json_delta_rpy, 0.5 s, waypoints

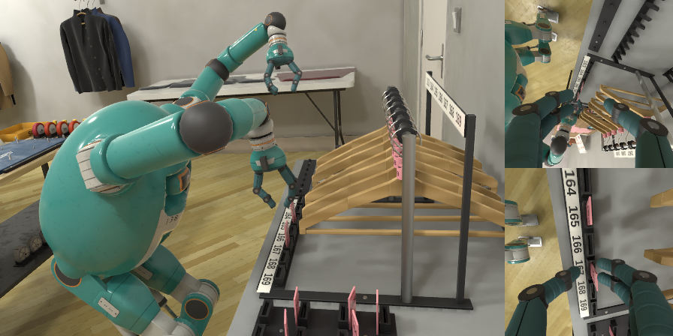R 439 -34 88, 18 1 -98, 98 2 18, 23, tips 0 -20 145, 12 20 147, -12 19 146. L 391 357 305, 16 -52 -84, 95 32 -1, 42, tips 0 30 145, 12 -29 147, -12 -29 146. Base. Camera 686 -1037 547, -28 90 -33, 96 26 -10

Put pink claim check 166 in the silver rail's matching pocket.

{"right": {"position": {"x": 11.2, "y": -196.2, "z": 1.2}, "rotation": {"roll": -0.5, "pitch": 2.5, "yaw": 0.1}, "thumb": {"thumb_x": 0.0, "thumb_y": -0.1, "thumb_z": 0.0}, "index": {"index_x": 0.0, "index_y": 0.3, "index_z": 0.2}, "middle": {"middle_x": 0.0, "middle_y": 0.1, "middle_z": -0.1}}, "left": {"position": {"x": 0.1, "y": -0.1, "z": 0.2}, "rotation": {"roll": 0.1, "pitch": 0.0, "yaw": 0.0}, "thumb": {"thumb_x": 0.0, "thumb_y": 0.1, "thumb_z": 0.0}, "index": {"index_x": 0.0, "index_y": 0.6, "index_z": -0.1}, "middle": {"middle_x": 0.0, "middle_y": -0.1, "middle_z": -0.1}}, "base": {"forward": 0.0, "left": 0.3, "turn_left": 0.0}}
